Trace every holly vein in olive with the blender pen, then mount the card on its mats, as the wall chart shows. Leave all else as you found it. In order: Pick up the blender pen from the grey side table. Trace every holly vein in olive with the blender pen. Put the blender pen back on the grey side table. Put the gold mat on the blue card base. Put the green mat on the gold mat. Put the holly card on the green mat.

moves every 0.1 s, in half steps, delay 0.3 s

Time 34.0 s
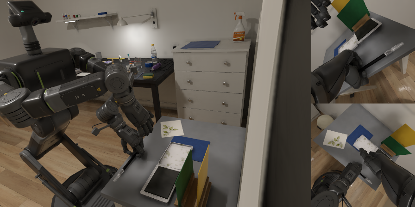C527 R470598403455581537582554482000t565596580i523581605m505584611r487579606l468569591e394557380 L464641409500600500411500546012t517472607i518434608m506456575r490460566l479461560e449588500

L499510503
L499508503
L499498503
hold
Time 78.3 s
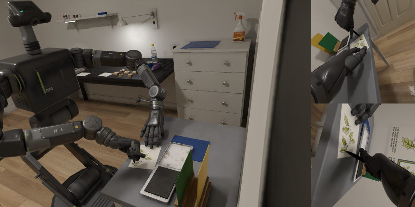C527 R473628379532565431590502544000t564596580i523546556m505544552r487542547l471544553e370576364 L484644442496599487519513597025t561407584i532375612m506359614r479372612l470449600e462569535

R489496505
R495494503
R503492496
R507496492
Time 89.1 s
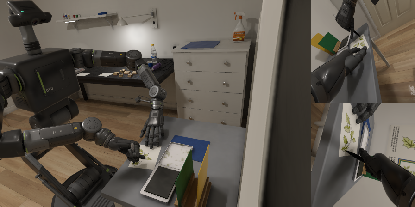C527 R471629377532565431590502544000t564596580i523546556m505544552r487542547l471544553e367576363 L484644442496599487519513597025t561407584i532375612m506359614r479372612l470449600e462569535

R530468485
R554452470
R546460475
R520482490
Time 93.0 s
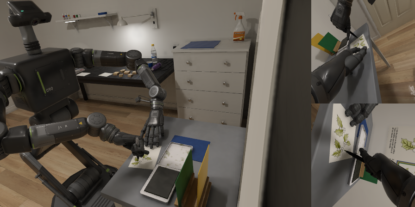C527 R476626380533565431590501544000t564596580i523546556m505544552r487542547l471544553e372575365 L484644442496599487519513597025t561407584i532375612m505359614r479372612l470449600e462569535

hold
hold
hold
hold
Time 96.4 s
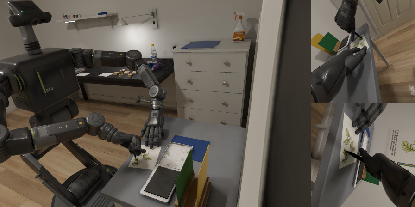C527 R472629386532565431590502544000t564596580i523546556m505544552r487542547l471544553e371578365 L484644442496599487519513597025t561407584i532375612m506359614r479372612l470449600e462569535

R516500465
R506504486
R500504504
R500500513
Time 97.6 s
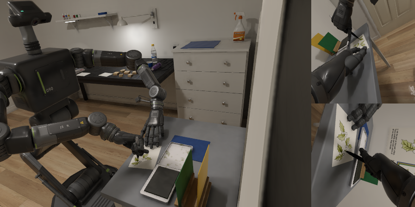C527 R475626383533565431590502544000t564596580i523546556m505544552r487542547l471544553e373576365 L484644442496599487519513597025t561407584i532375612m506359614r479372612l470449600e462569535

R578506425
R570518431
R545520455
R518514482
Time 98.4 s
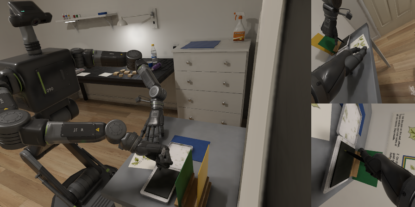C527 R498624362532565431590502544000t564596580i523546556m505544552r487542547l471544553e386572374 L484644442496599487519514597025t561407584i532375612m506359614r479372612l470449600e463569535

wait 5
R498490501
R493482504e496486493
R466480526e475488477
R436484550e454496463
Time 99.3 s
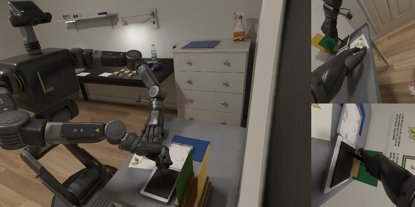C527 R498624362532565431590502544000t564596580i523546556m505544552r487542547l471544553e386572374 L484644442496599487519513597025t561407584i532375612m506359614r479372612l470449600e463569535

R418490568e447506462
R416498569e452510468
R422518567
R430536558
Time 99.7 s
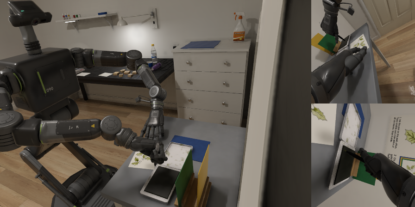C527 R491622367533565431590502544000t564596580i523546556m505544552r487542547l471544553e381570369 L484644442496599487519513597025t561407584i532375612m506359614r479372612l470449600e462569535

R455534536
R482522513
hold
hold
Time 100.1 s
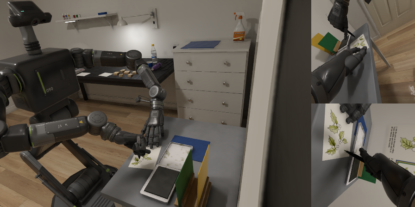C527 R476625380533565431590501544000t564596580i523546556m505544552r487542547l471544553e372574364 L484644442496599487519513597025t561407584i532375612m505359614r479372612l470449600e463569535

hold
hold
hold
hold
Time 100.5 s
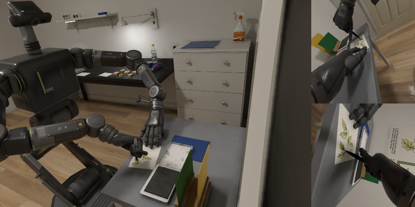C527 R474628382533565431590502544000t564596580i523546556m505544552r487542547l471544553e371576365 L484644442496599487519513597025t561407584i532375612m506359614r479372612l470449600e463569535

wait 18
R500504500
R500508500
R492508502
R487500505
R487496505
R492492502
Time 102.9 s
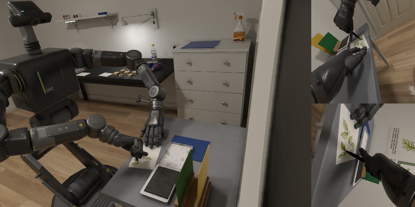C527 R474629382532565431590502544000t564596580i523546556m505544552r487542547l471544553e371577365 L484644442496599487519513597025t561407584i532375612m506359614r479372612l470449600e463569535

R504492498
R513496495
R512502496
R504506500
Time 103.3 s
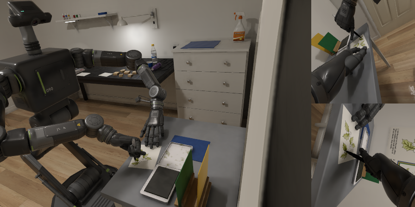C527 R472628382532565431590502544000t564596580i523546556m505544552r487542547l471544553e370577364 L484644442496599487519513597025t561407584i532375612m506359614r479372612l470449600e463569535

R500504509
R499500516
R498496514
R499492507
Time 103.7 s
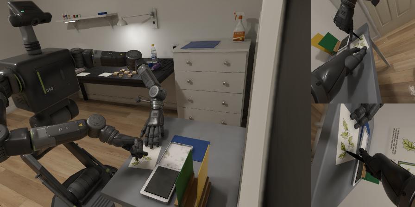C527 R474629382532565431590502544000t564596580i523546556m505544552r487542547l471544553e371577365 L484644442496599487519513597025t561407584i532375612m506359614r479372612l470449600e463569535

R496492497
R494496492
R494502492
R496506496
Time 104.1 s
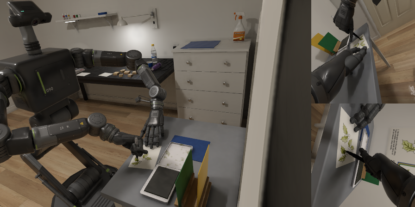C527 R474628384532565431590502544000t564596580i523546556m505544552r487542547l471544553e372578366 L484644442496599487519513597025t561407584i532375612m506359614r479372612l470449600e463569535

R493504499e499496498
R487500502
R487496505
R493494504
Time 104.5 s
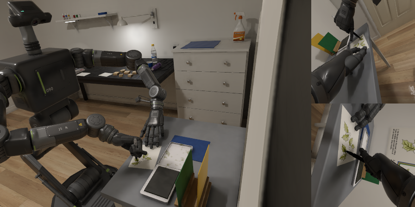C527 R473629383533565431590502544000t564596580i523546556m505544552r487542547l471544553e371578365 L484644442496599487519513597025t561407584i532375612m506359614r479372612l470449600e462569535

R503492501
R511494499
R509502500
R504506503
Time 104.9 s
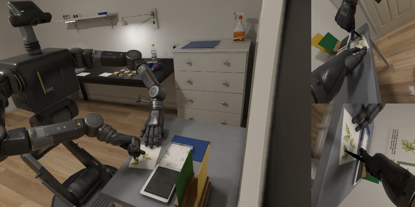C527 R471628384532565431590502544000t564596580i523546556m505544552r487542547l471544553e370577364 L484644442496599487519513597025t561407584i532375612m506359614r479372612l470449600e463569535

R499506507
R500500513
R500496513
R499492507
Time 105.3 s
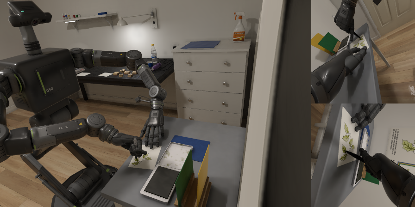C527 R473629384532565431590502544000t564596580i523546556m505544552r487542547l471544553e372577365 L484644442496599487519513597025t561407584i532375612m506359614r479372612l470449600e463569535

R497492495
R496496488
R495502489
R496506496
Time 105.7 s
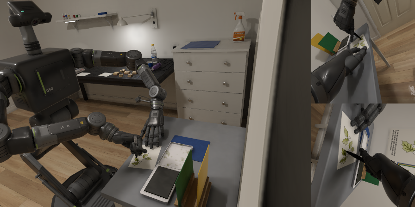C527 R473628386532565431590502544000t564596580i523546556m505544552r487542547l471544553e372577366 L484644442496599487519513597025t561407584i532375612m506359614r479372612l470449600e463569535

R495504503
R493500508
R490496507
R493492504
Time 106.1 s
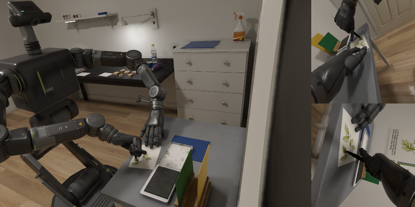C527 R472629384532565431590502544000t564596580i523546556m505544552r487542547l471544553e371577365 L484644442496599487519513597025t561407584i532375612m506359614r479372612l470449600e462569535

R498488501
R504484498
R521468483
R540454464
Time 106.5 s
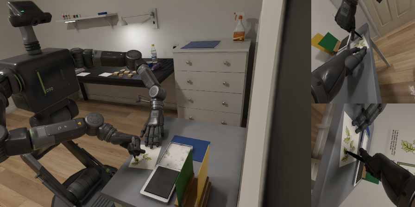C527 R471628385532565431590502544000t564596580i523546556m505544552r487542547l471544553e371577365 L484644442496599487519513597025t561407584i532375612m506359614r479372612l470449600e463569535

R556462447e526468507
R564482441e531476513
R569494436e535486520
R569500436e540492527
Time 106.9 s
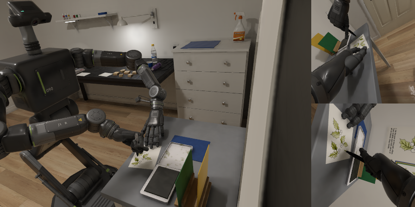C527 R477622380532565431590502544000t564596580i523546556m505544552r487542547l471544553e372574365 L484644442496599487519513597025t561407584i532375612m506359614r479372612l470449600e463569535

R567508437
R560516445
R538512465
hold
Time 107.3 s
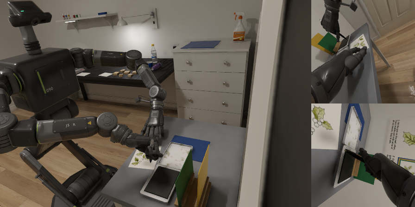C527 R491621368532565431590502544000t564596580i523546556m505544552r487542547l471544553e380570369 L484644442496599487519513597025t561407584i532375612m506359614r479372612l470449600e462569535

hold
hold
hold
hold
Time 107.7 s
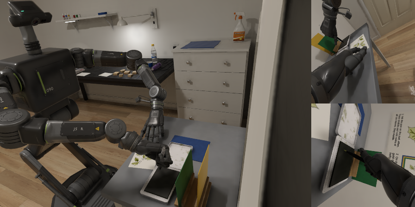C527 R498623362532565431590502544000t564596580i523546556m505544552r487542547l471544553e386571374 L484644442496599487519514597025t561407584i532375612m506359614r479372612l470449600e462569535

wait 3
R497504499
R497508499
hold
hold
R498502501
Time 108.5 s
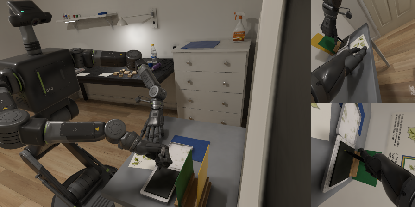C527 R497624362532565431590502544000t564596580i523546556m505544552r487542547l471544553e386571374 L484644442496599487519513597025t561407584i532375612m506359614r479372612l470449600e462569535

hold
hold
hold
hold
hold
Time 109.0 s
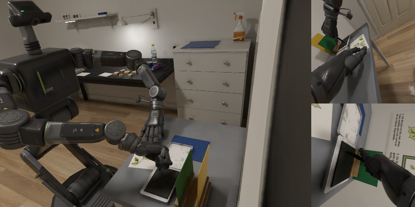C527 R497624362532565431590502544000t564596580i523546556m505544552r487542547l471544553e386572374 L484644442496599487519513597025t561407584i532375612m506359614r479372612l470449600e462569535

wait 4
R498492501
R495482507
R476480532
R454484559
R440490580e467504474
R438498581e473506482
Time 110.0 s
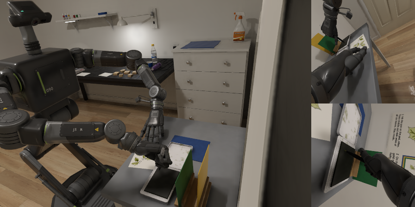C527 R497623362532565431590502544000t564596580i523546556m505544552r487542547l471544553e385571373 L484644442496599487519513597025t561407584i532375612m506359614r479372612l470449600e462569535

R439518578e479518490
R447536567e486528498
R468536543
R488522517
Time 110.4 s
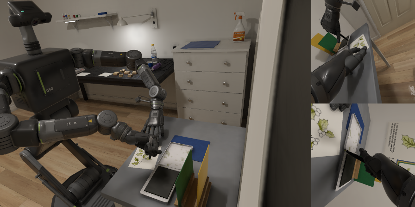C527 R487621376533565431590501544000t564596580i523546556m505544552r487542547l471544553e379572368 L484644442496599487519513597025t561407584i532375612m506359614r479372612l470449600e462569535

R498508501
R499502498
hold
hold
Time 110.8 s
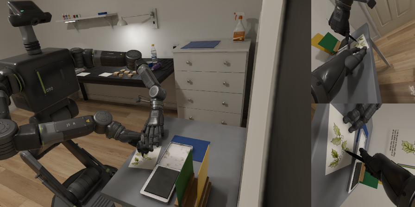C527 R480627385533565431590502544000t564596580i523546556m505544552r487542547l471544553e377576368 L484644442496599487519513597025t561407584i532375612m506359614r479372612l470449600e462569535

R498498501
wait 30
R504498498
R507500496
R505502497
R502506499
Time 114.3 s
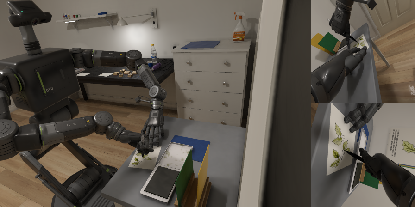C527 R480628385532565431590502544000t564596580i523546556m505544552r487542547l471544553e377576369 L484644442496599487519513597025t561407584i532375612m506359614r479372612l470449600e462569535

R501504506
R500502513
R501500515
R505500515
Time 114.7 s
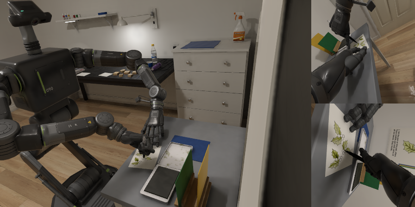C527 R481629385532565431590502544000t564596580i523546556m505544552r487542547l471544553e378577369 L484644442496599487519513597025t561407584i532375612m506359614r479372612l470449600e462569535

R507500514
R509500513
R511500512
R513500512
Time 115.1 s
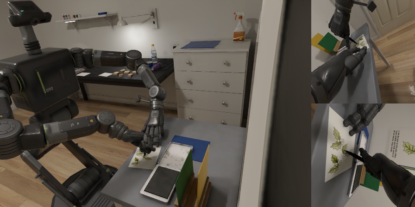C527 R482629388532565431590502544000t564596580i523546556m505544552r487542547l471544553e379577370 L484644442496599487519513597025t561407584i532375612m506359614r479372612l470449600e462569535

R509496509
R503492501
R486492480
R473494464
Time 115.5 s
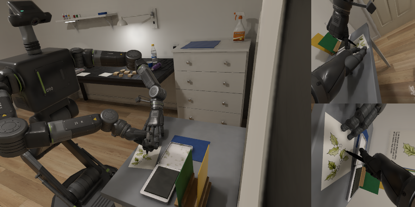C527 R484629390532565431590502544000t564596580i523546556m505544552r487542547l471544553e382578373 L484644442496599487519513597025t561407584i532375612m506359614r479372612l470449600e462569535

R476500470
R489506488
R502504499
R509500500
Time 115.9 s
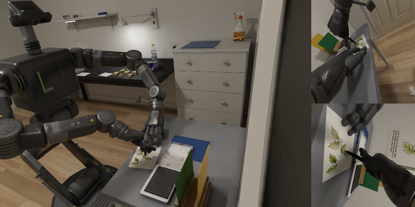C527 R482628387532565431590502544000t564596580i523546556m505544552r487542547l471544553e379577371 L484644442496599487519513597025t561407584i532374612m506359614r479372612l470449600e462569535

R507496501
R503492501
R496492500
R489494501
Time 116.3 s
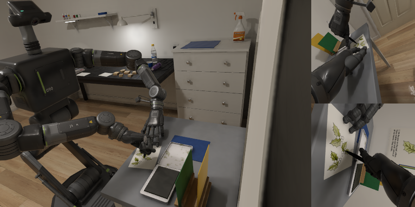C527 R482629386532565431590502544000t564596580i523546556m505544552r487542547l471544553e378578370 L484644442496599487519513597025t561407584i532374612m506359613r479372612l470449600e462569535

R489502501e498496496
R494506501
R494504505
R492500511
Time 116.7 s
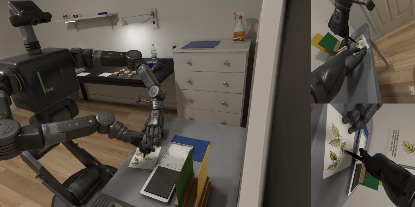C527 R481628386533565431590502544000t564596580i523546556m505544552r487542547l471544553e378577370 L484644442496599487519513597025t561407584i532375612m506359614r479372612l470449600e462569535

R491496509
R494492505
R496488502
R503484496
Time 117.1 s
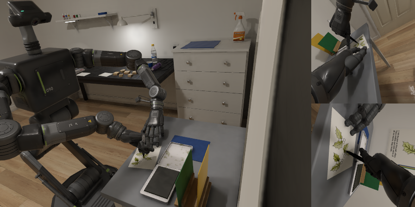C527 R480629387533565431590502544000t564596580i523546556m505544552r487542547l471544553e378577369 L484644442496599487519513597025t561407584i532375612m506359613r479372612l470449600e462569535

R519468470
R538452443
R553460419
R561484409
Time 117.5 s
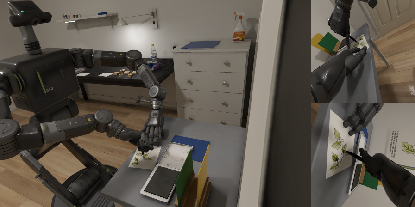C527 R480627388532565431590502544000t564596580i523546556m505544552r487542547l471544553e378577369 L484644442496599487519513597025t561407584i532375612m506359614r479372612l470449600e462569535

R560506407e530488520
R556516416e537494528
R534518447
R512514480
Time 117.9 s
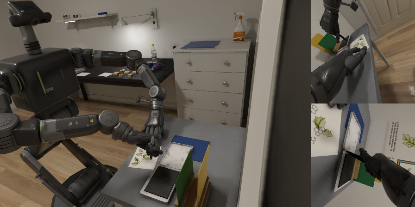C527 R491621371532565431590502544000t564596580i523546556m505544552r487542547l471544553e381572370 L484644442496599487519513597025t561407584i532375612m506359613r479372612l470449600e462569535

hold
R498502501
hold
hold
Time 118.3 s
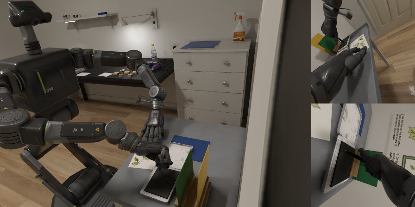C527 R497624362532565431590502544000t564596580i523546556m505544552r487542547l471544553e386571374 L484644442496599487519513597025t561407584i532375612m506359614r479372612l470449600e462569535

hold
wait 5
R498492501
R496484504
R478480531
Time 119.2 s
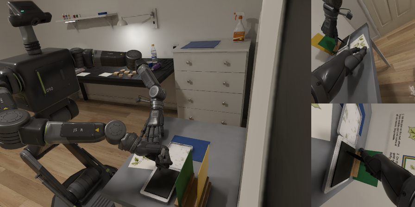C527 R497624362532565431590502544000t564596580i523546556m505544552r487542547l471544553e386571374 L484644442496599487519513597025t561407584i532375612m506359614r479372612l470449600e462569535

R456482563
R442490585
R441498588e477510485
R445520582e486518494
